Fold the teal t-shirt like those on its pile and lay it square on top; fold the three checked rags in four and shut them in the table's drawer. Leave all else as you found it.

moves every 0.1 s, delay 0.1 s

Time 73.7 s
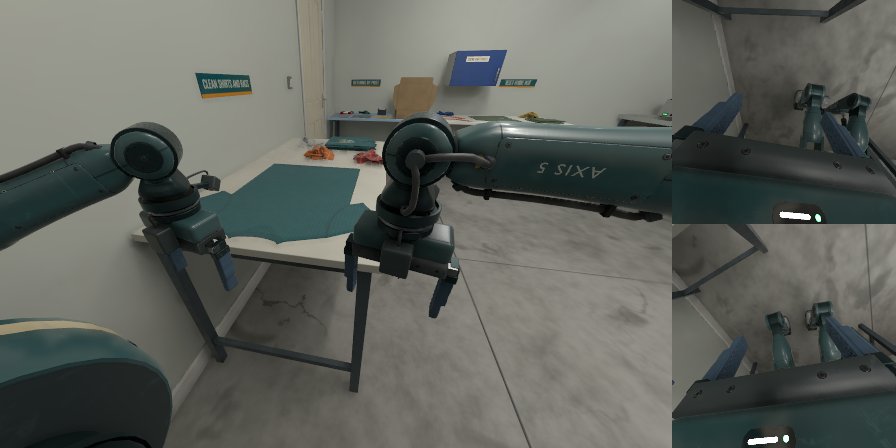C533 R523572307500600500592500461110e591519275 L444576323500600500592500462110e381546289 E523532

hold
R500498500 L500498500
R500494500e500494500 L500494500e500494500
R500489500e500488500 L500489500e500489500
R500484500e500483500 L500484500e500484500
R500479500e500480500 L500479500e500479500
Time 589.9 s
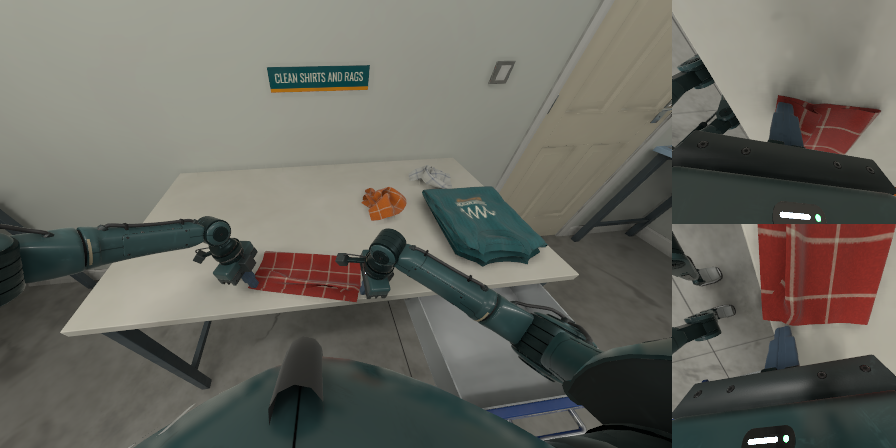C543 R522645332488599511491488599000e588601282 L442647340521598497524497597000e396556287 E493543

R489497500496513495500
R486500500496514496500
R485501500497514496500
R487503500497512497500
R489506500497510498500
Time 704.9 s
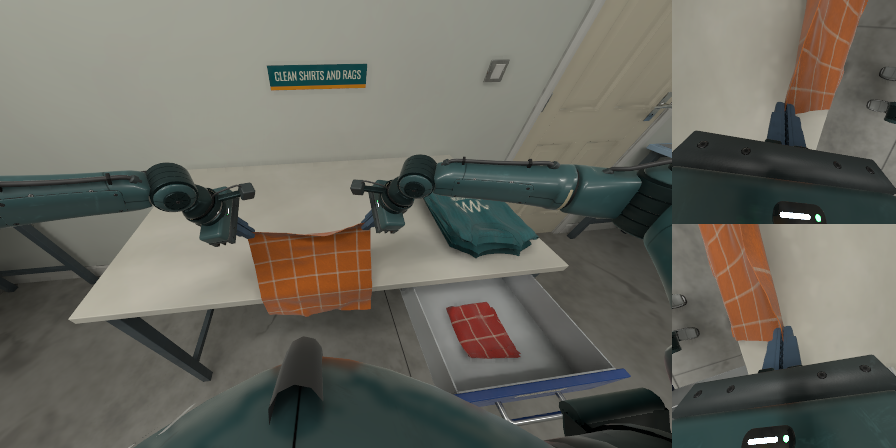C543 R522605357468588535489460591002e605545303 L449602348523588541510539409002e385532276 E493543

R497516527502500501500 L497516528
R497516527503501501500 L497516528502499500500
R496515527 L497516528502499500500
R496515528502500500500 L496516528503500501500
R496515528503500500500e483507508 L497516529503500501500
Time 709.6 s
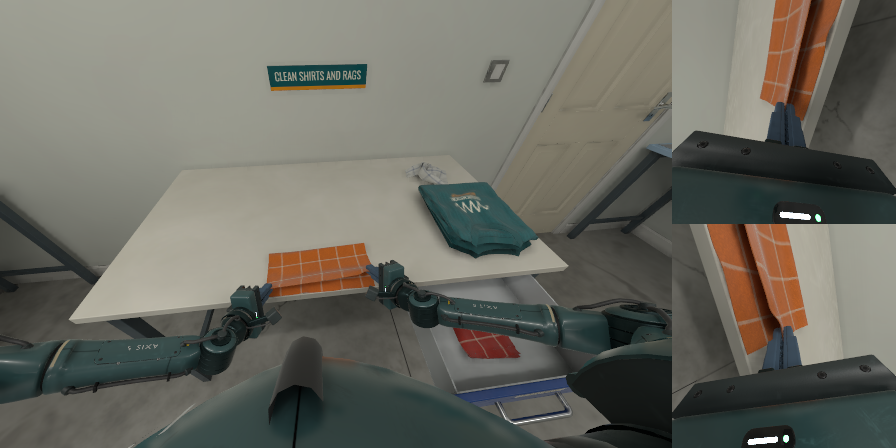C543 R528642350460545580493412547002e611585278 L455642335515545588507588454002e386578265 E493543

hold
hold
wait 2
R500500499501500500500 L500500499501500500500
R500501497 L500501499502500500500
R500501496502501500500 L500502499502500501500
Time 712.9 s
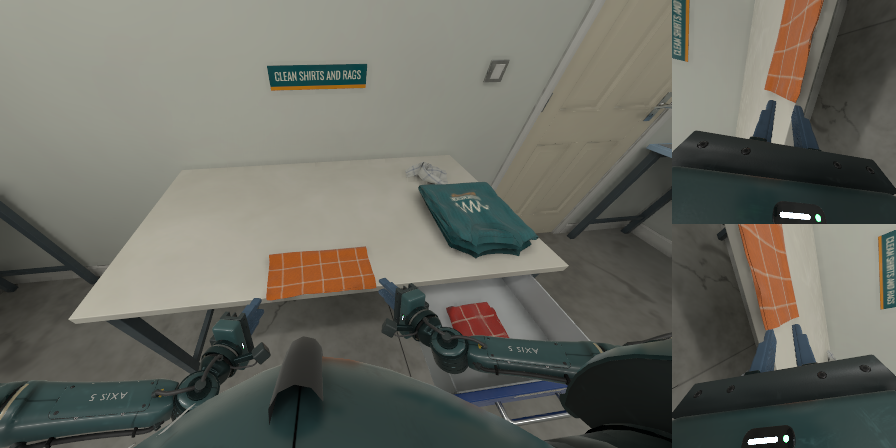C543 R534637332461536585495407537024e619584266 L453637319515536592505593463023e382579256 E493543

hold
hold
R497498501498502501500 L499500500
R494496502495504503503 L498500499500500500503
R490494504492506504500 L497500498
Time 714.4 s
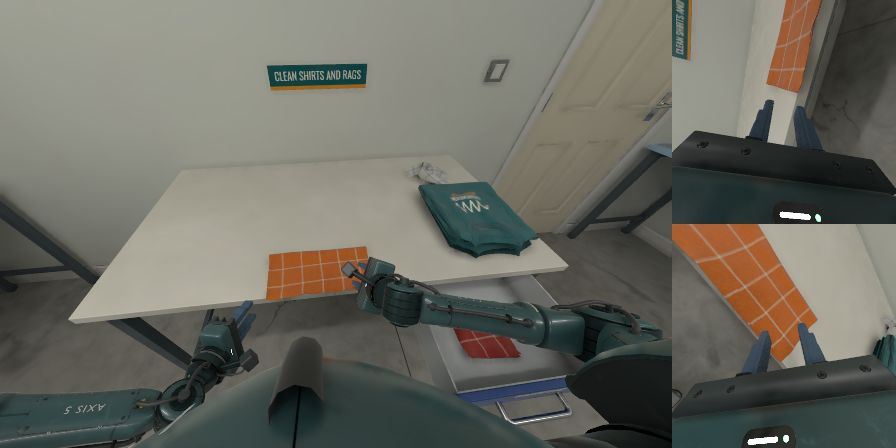C543 R517630337477566571534437570038e604591281 L449636316516536592505593463032e379576252 E493543

R480499504486510506505 L496500497
R480499504486510506500 L496499498
R479499505487510506503 L495501498499500500503
R479500505488510506500 L495501497
R479501505488511505503 L496500498
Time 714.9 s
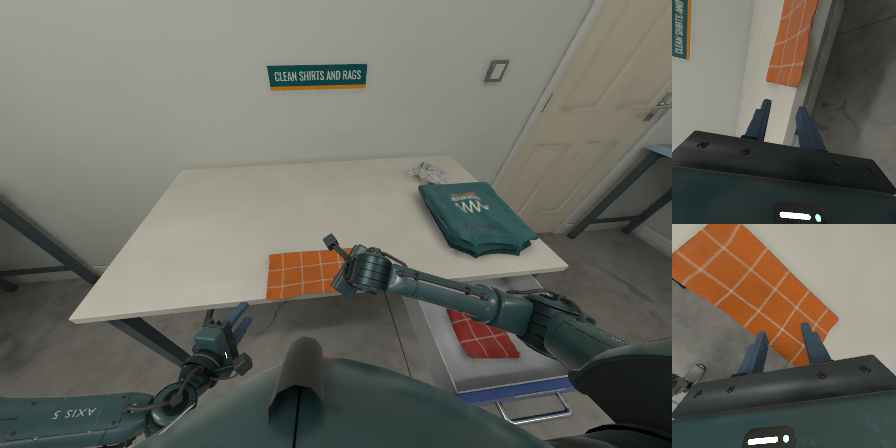C543 R506629340480580557554460574046e590596288 L446637315517536592505593462035e377574251 E493543

R479502505489513504500 L496500498
R478502505490514502503 L496500498501500500504
R478503505491514502500 L496501497
R478504505491515502503 L495501498
R477505505490515501500 L495500498
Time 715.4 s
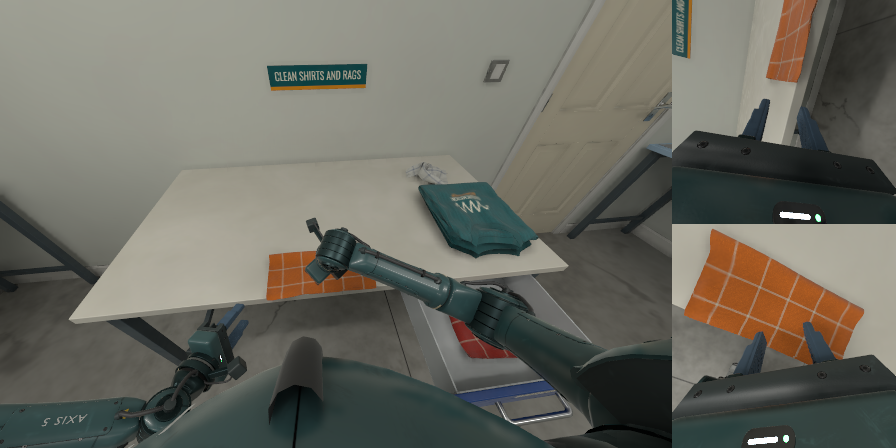C543 R495631343488588545573477564055e572598293 L444637314517536592505593463039e376573249 E493543

R476505505490515501503 L496500498500500500504
R475506505491514502500 L496501498
R475508505491514502503 L496501498
R475508506491515502500 L495501498
R474509505490515502503 L495501498500500500504
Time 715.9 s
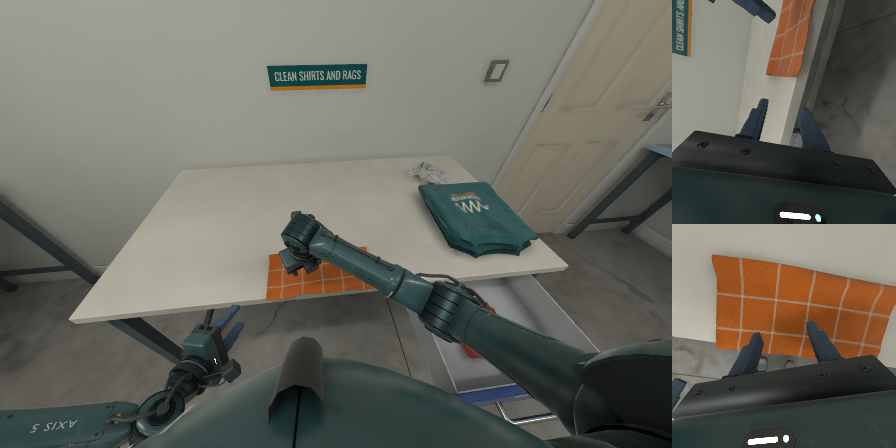C543 R482634345496595531589489545061e551597295 L442637313517536592504593463043e375572247 E493543

R474510505490514502500 L496501498
R473510505491514502500 L496501498
R474511505492514501500 L496501498
R476510504492513501504 L496501499
R480508503494510501500 L497501499
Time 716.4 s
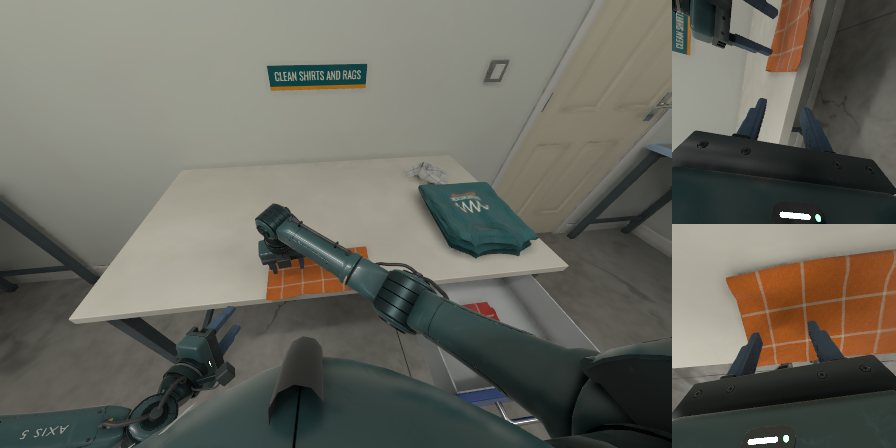C543 R468640348500599514598497520068e530590296 L439638312517536592505593463047e374571245 E493543

R486506503496507501500 L498501499500500500503
R493503502498504501500 L499500499
R498501501499501501500
hold
hold
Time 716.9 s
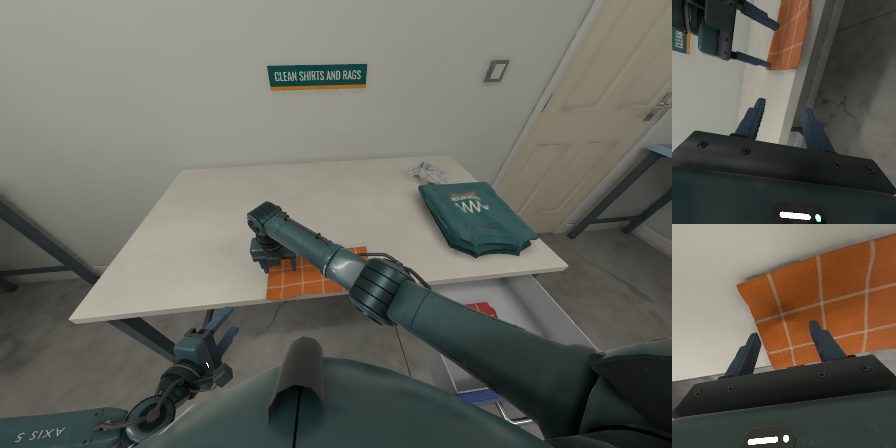C543 R463642349499600508599500511068e520582296 L439638311517536592504593463050e374570245 E493543

hold
hold
R501505500
R501510500
R501512500
R501510500e501499502
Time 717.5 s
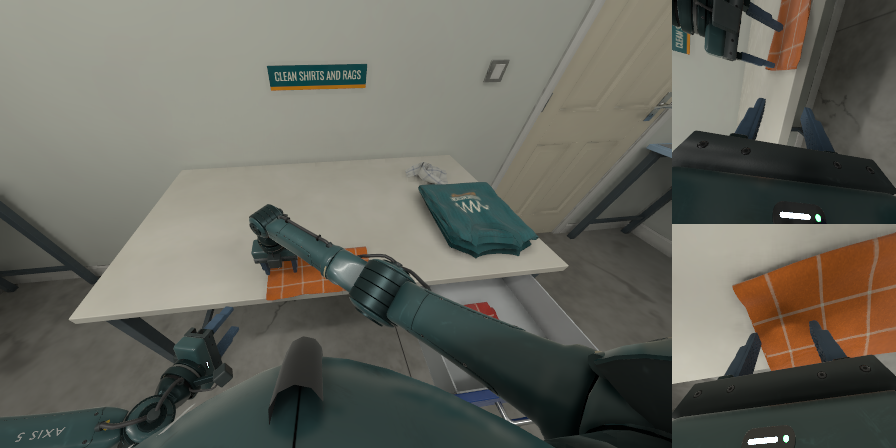C543 R463645349499600509599500512068e520582296 L439638311517536592504593463050e374570245 E493543

R501506500
hold
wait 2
R501501500
R501503500
R500504500
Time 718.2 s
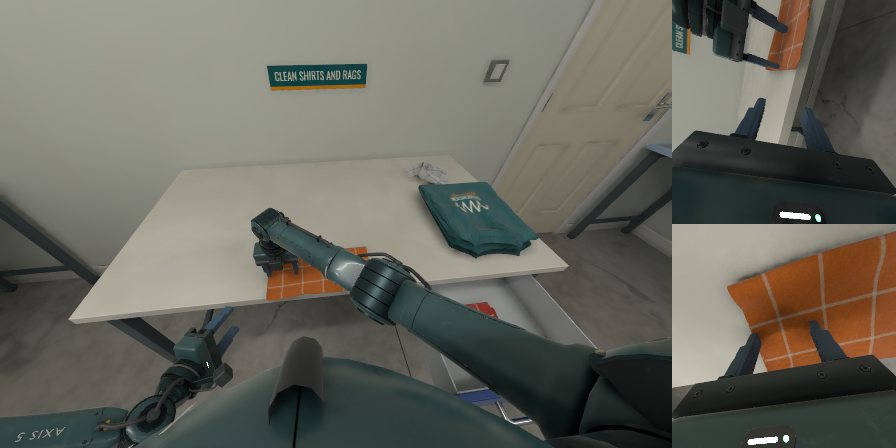C543 R464647349499600509599500512068e521582296 L439638311517536592505593463050e374570245 E493543

R499504500
R499504500
R500505500
hold
hold
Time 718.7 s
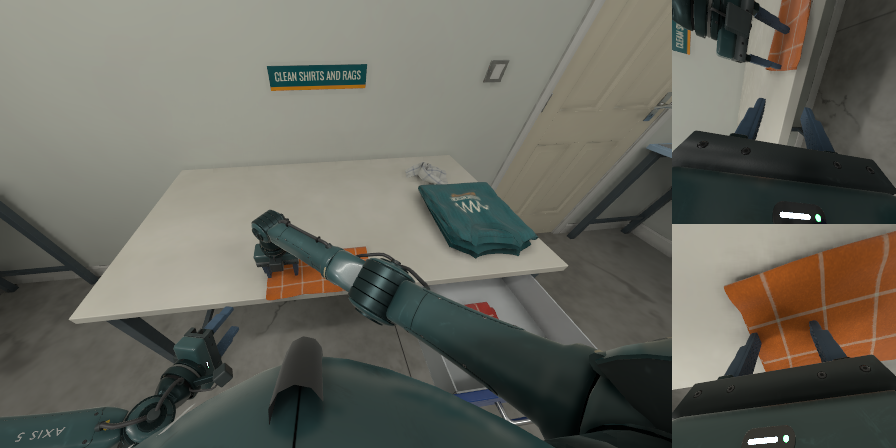C543 R463648349499600509599500512068e520582296 L438638311517536592504593463050e374570245 E493543

R501505500500500500490
R502505500500500500490
R504504500500500500490
R505505500500500500493
R506505500500500500490
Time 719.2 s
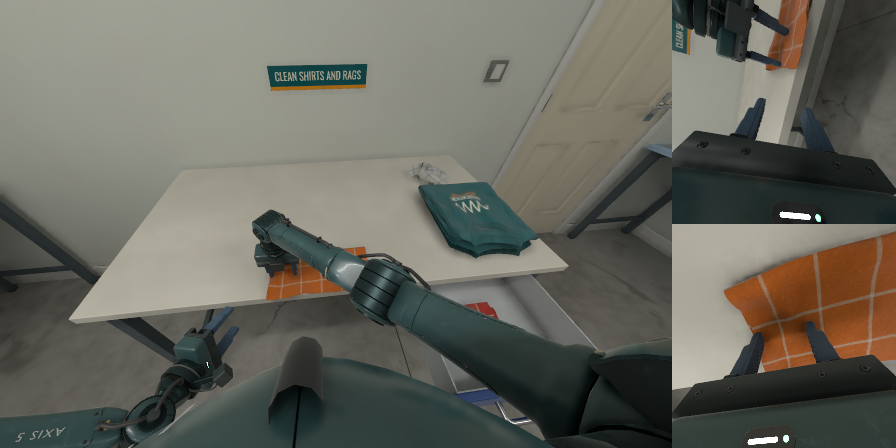C543 R464648349499600509599500512054e521582296 L439638311517536592505593463050e374570245 E493543

R505505500
R505505500499501500490
R506505500499501500490
R505505500500500500492e506502503
R505505500
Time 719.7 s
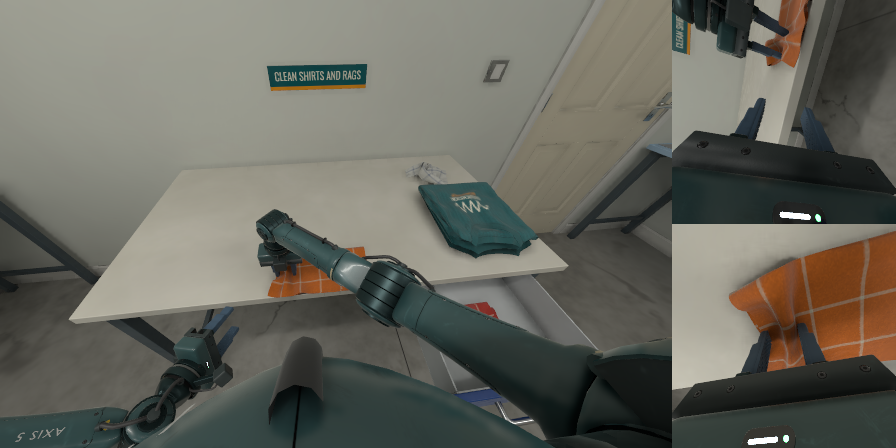C543 R466648350499600509599500512034e523584296 L439638311517536592504593463050e374570245 E493543

R505505500500500500493
R506505500
R506505500499500499493
R506505501
R505505501500501500492
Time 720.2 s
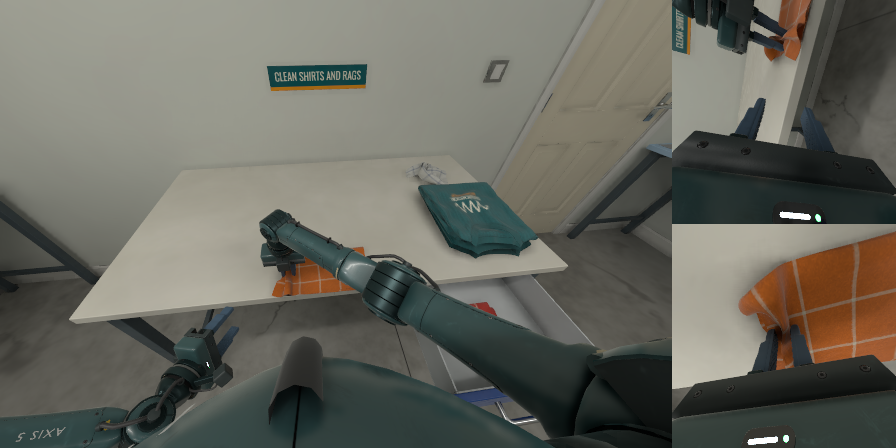C543 R468648350499600509599500512019e526585297 L439638311517536592504593463050e374570245 E493543

R506505501
R506505500500500499494
R507505500500500499494
R506506500
hold
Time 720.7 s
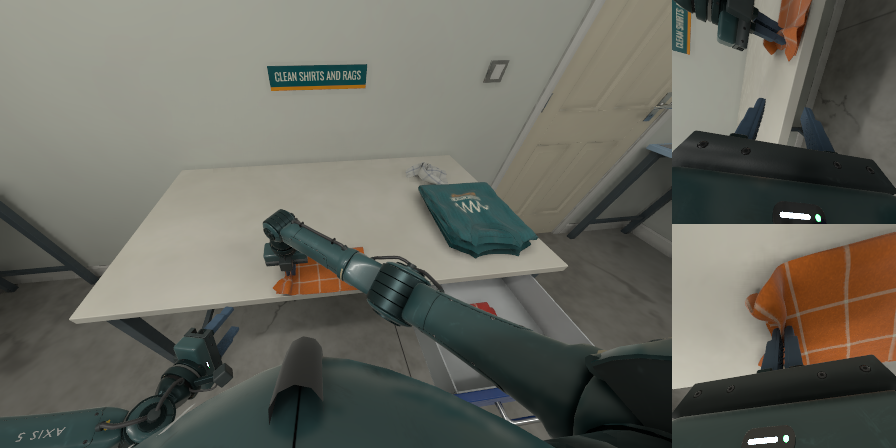C543 R470648350498600509599501512004e528586298 L439638311517536592505593463050e374570245 E493543

R503505500
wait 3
R503503500499500499500
R504501500499500500500
R503497500
R502493500500500501500
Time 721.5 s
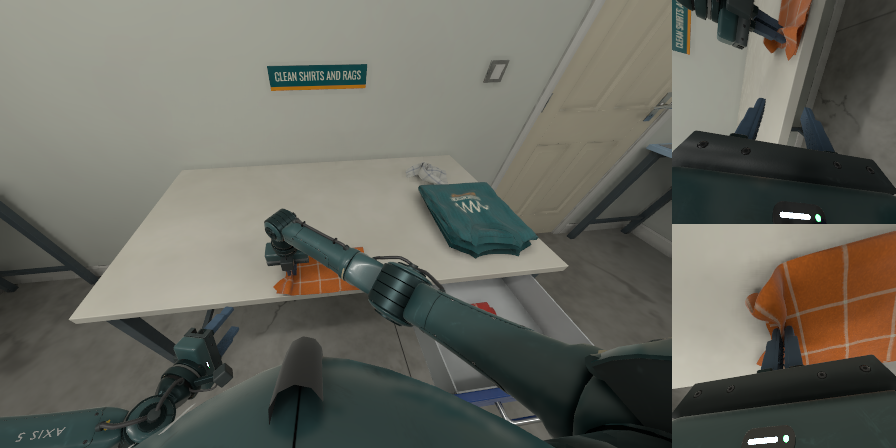C543 R470648350498600508599501512004e529587298 L439638311517536592505593463050e374570245 E493543

R502489500
R502489500499500501500
R501489500499500502500
R501490500
R502493500500500501500
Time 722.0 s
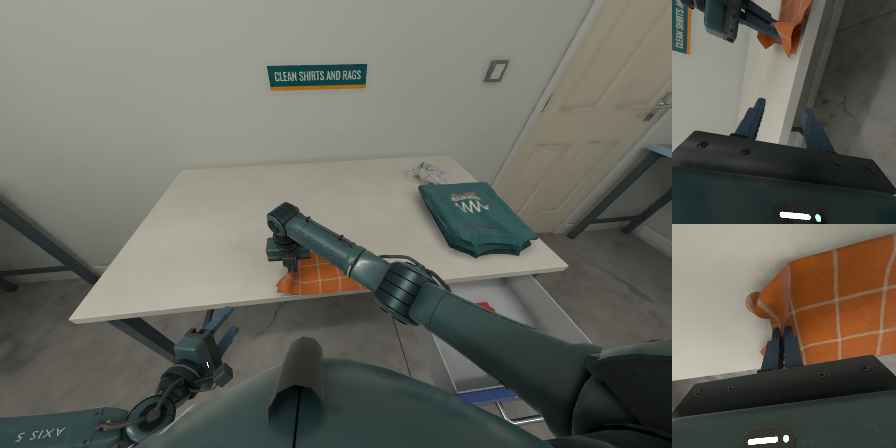C543 R471643350496600508599503512004e532587298 L439638311517536592505593463050e374570245 E493543

R501495500
R500497500
hold
hold
hold
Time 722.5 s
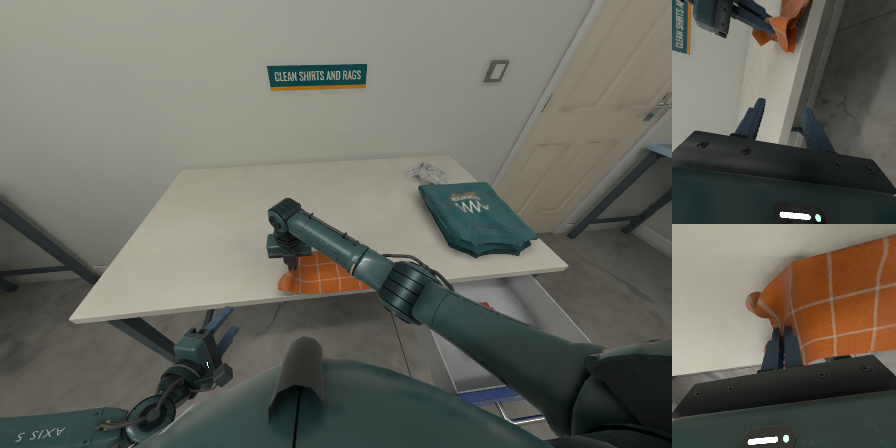C543 R472641350495600508599504512004e533587299 L439638311517536592505593463050e374570245 E493543

R501496500500500502500
R503491501500500504500
R506486501499500505500
R507484501499500507500
R508484501499499508500
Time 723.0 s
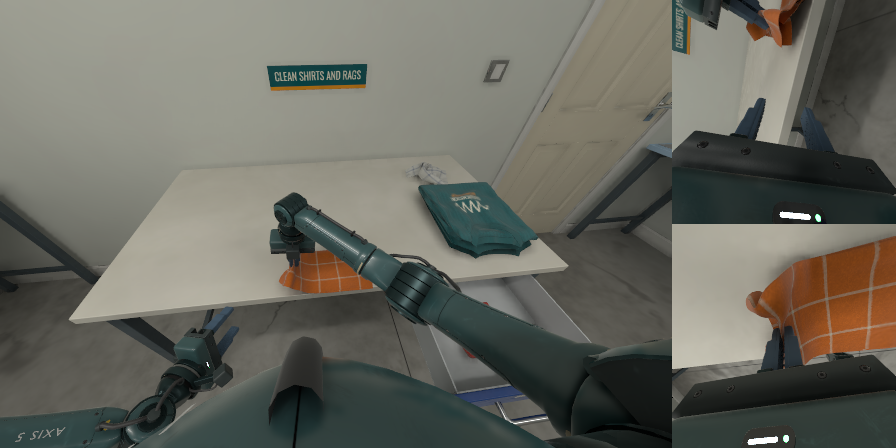C543 R473636350489599507599510512004e536589299 L439638311517536592505593463050e374570245 E493543

R511485502499499509500
R513487502499500509500
R514490502499500509500
R515492502499499509500
R515493502499499509500
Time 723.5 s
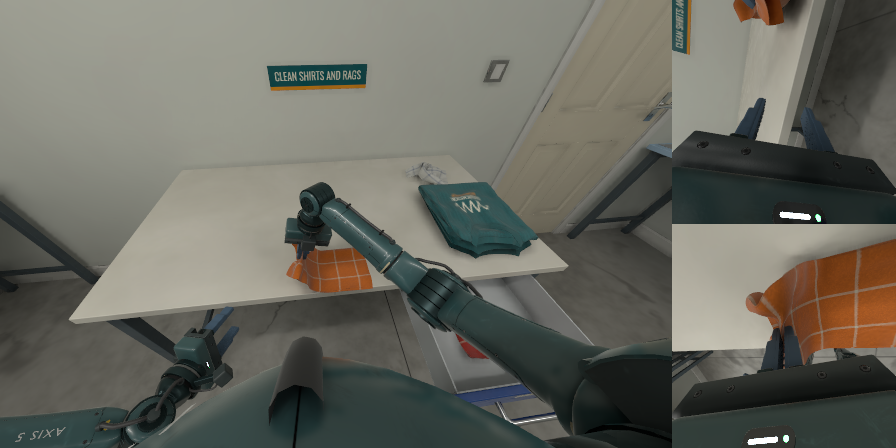C543 R479629351473596506596527512004e547593299 L439638311517536592505593463050e374570245 E493543

R513495502499500507500
R510498501499500505500
R506499501
R502500500500500501500
hold
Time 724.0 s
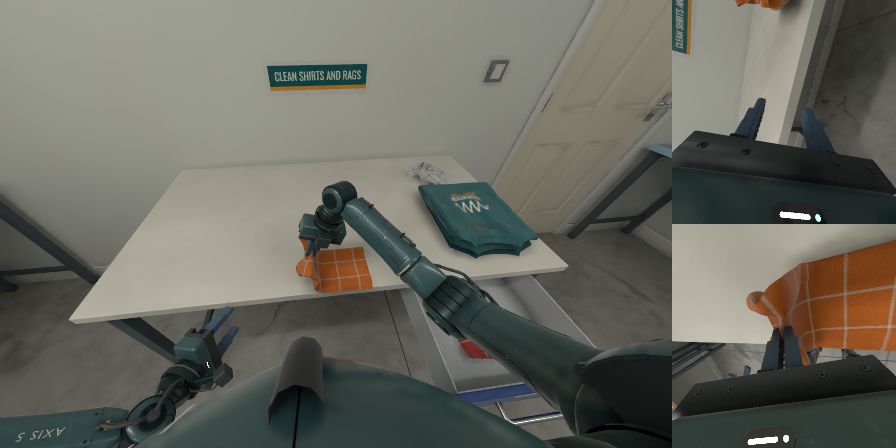C543 R485627352464593504593536513004e554596297 L439638311517536592504593463050e374570245 E493543

hold
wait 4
R503500501499500502500
R507500501499500504500
R512501502499500506500
R515502502500500507500
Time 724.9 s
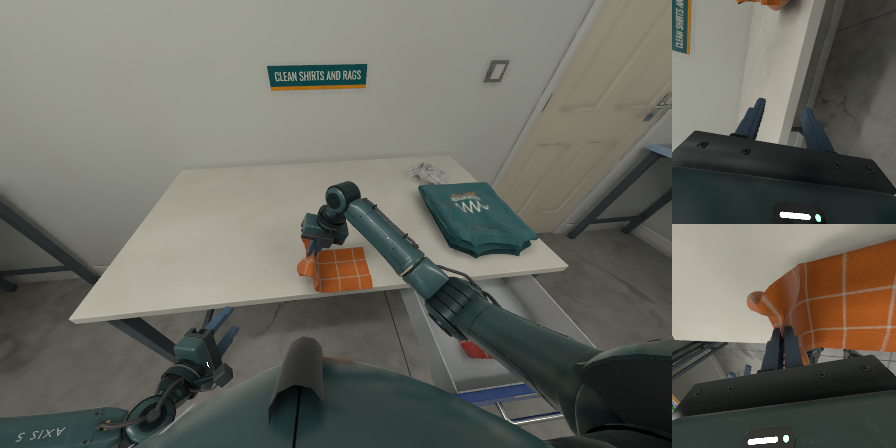C543 R486627352462592504592538512004e556597296 L439638311517536592505593463050e374570245 E493543

R516503502500499508500
R517504502499499509500
R517505502498500509500
R517506502499500509500
R516508502499500509500
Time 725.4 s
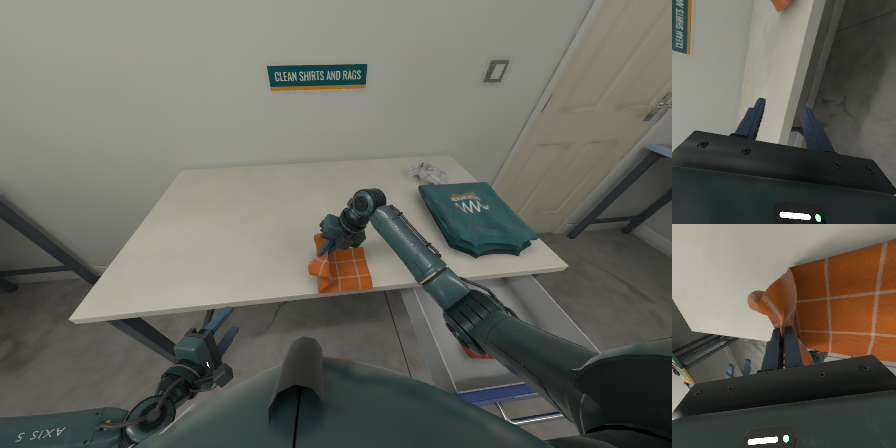C543 R495629353448585502585552512004e564601292 L439638311517536592505593463050e374570245 E493543

R515509503499500509500
R514511502499500509500
R514512502499499509500
R513512502499499508500
R511511501499500507500
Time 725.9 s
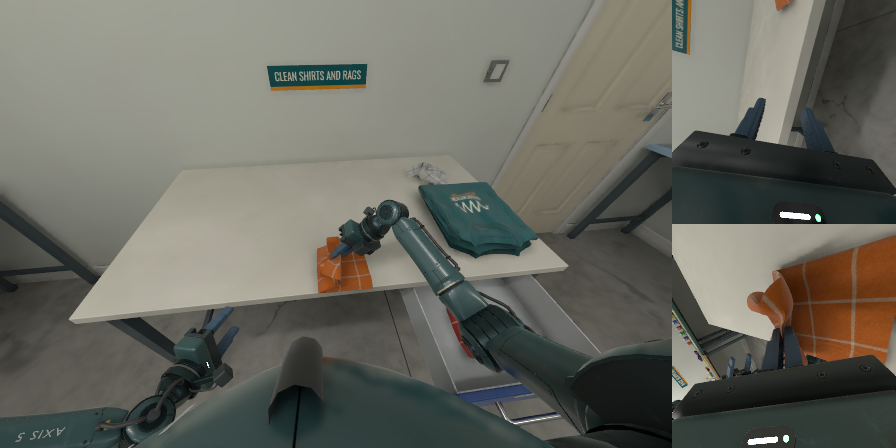C543 R502634354436577501576564511004e570604287 L439638311517536592505593463050e374570245 E493543

R508509501500500506500
R506507501500500504500
R503505500
hold
R500500500
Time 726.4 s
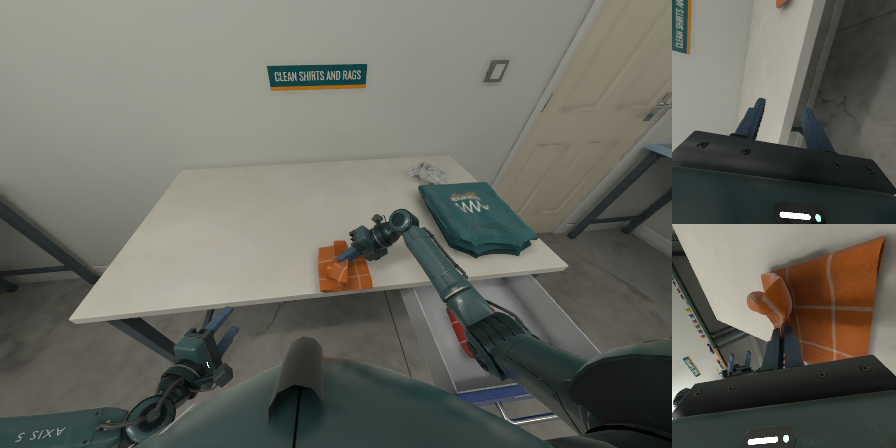C543 R507639354428569499569572511004e572606284 L439638311517536592504593463050e374570245 E493543

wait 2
R501501500500500501500
R501503500
R502505500500500501500
R503506500500500502500
R503506500
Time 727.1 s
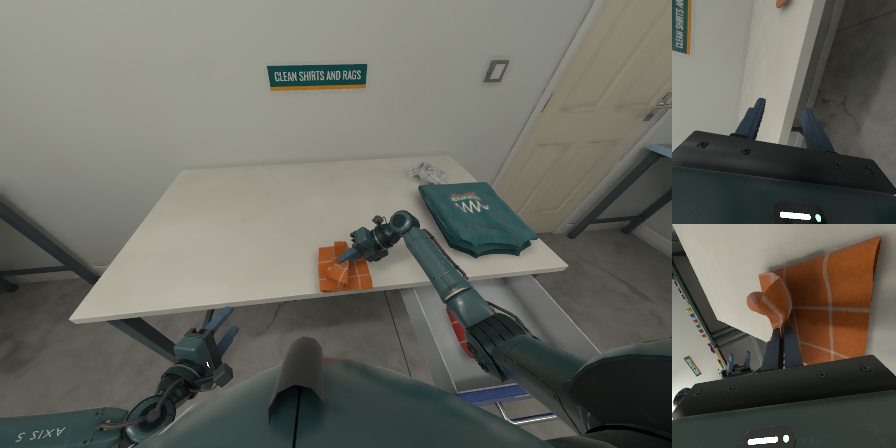C543 R507640354427569499568572511004e572606284 L439638311517536592505593463050e374570245 E493543

R503506500500500501500
R502505500500500501500
R502505500499500501500
hold
hold
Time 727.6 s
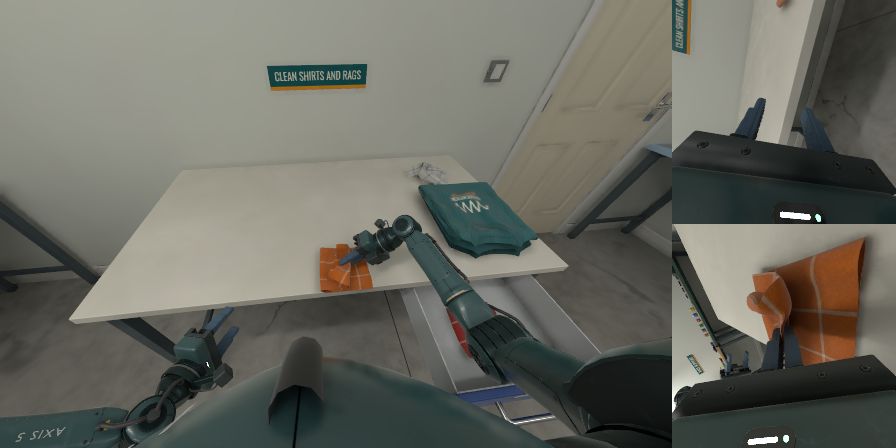C543 R509643354426567499566574511004e572606283 L439638311517536592505593463050e374570245 E493543

hold
hold
R499499499500500500508
R498497499500500500522
R496495499
R495494499500500500524
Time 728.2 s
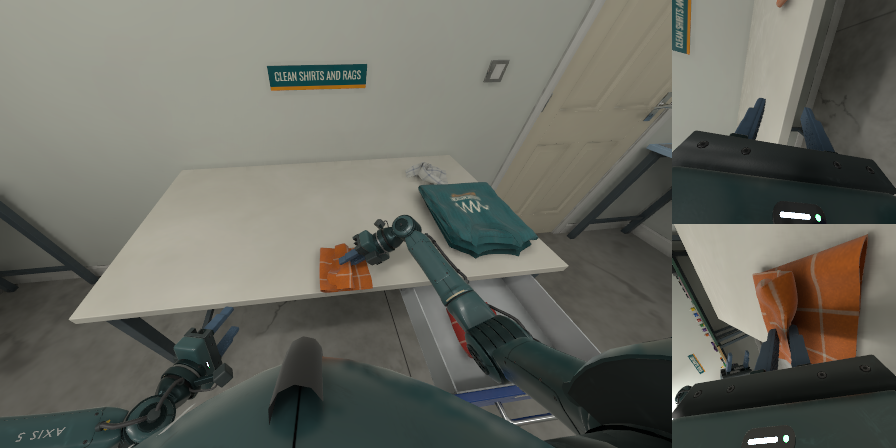C543 R508642354426567499566574511020e572606283 L439638311517536592505593463050e374570245 E493543

R494494499
R495494499500500500510
R501494500
R507495501
R514496502
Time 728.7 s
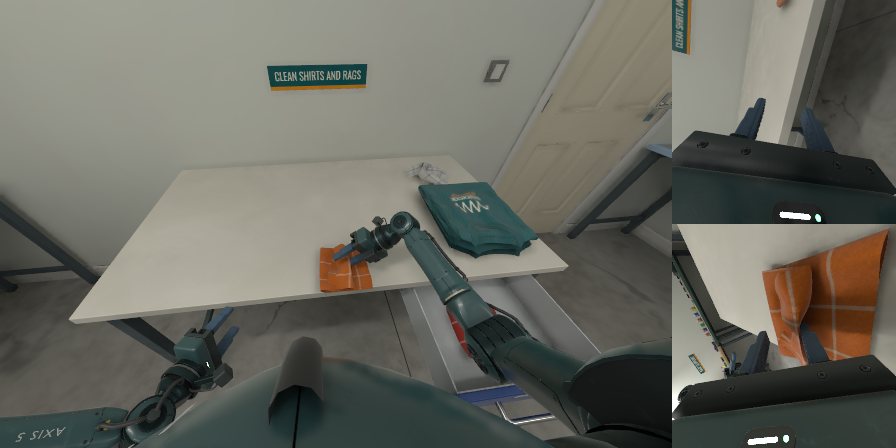C543 R507639354426567499566574511043e572606283 L439638311517536592505593463050e374570245 E493543

R519495502500500501496
R521491502
R520486502500500499493
R515482502501500494500
R510482502502500490500
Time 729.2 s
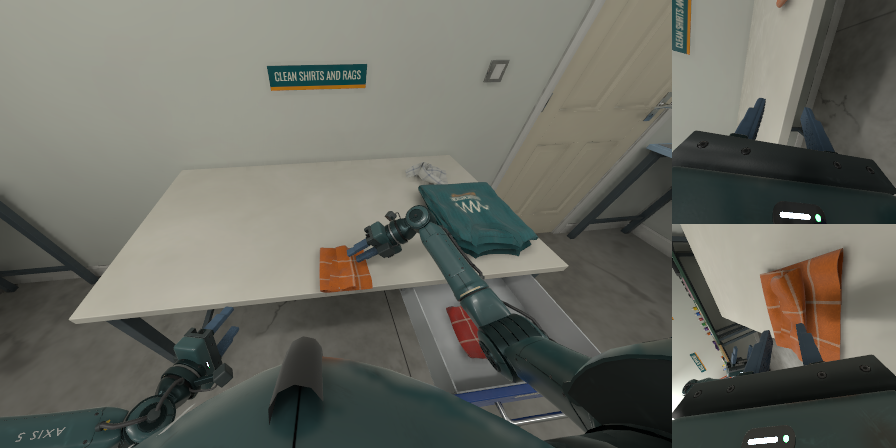C543 R516634355426567499567573511034e577605283 L439638311517536592504593463050e374570245 E493543

R505488501501500492500
hold
hold
hold
R496501501500500497497
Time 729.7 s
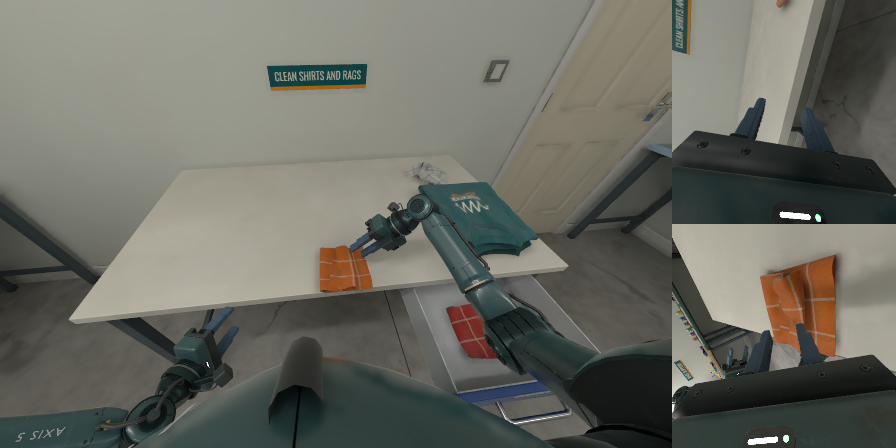C543 R518630355433574500573567512034e579603285 L439638311517536592505593463050e374570245 E493543

R493501503500499493500
R489502505500499489495
R487504506500500487492
R484505506499500485500
R483505506499500483496
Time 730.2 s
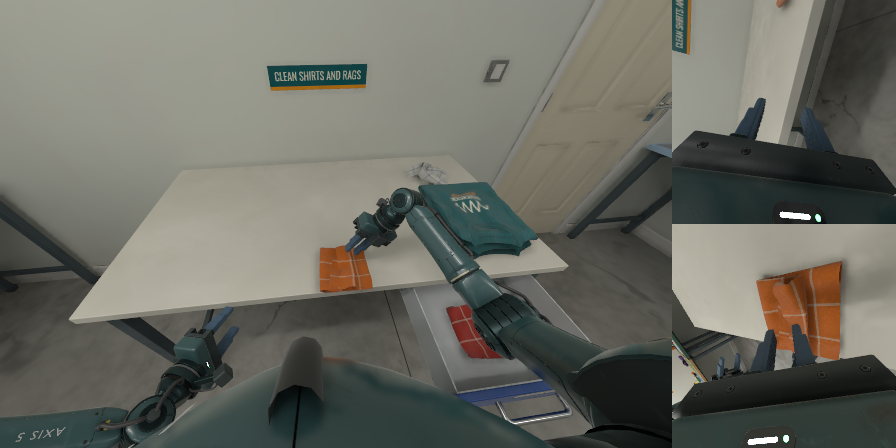C543 R514631357444583500582556512023e575600290 L439638311517536592505593463050e374570245 E493543

R481506505500500483500
R481507504501501483497
R479507503501501483500
R477508502500500483500
R477511502500500483500
